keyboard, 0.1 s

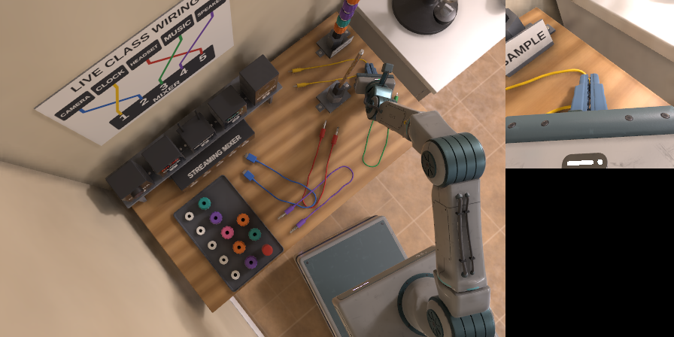R 379 1190 510, 5 58 81, 100 -1 -5, 2. Camera 1206, 0 99 15, 100 0 0

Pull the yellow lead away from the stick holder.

> r11 s1 x2
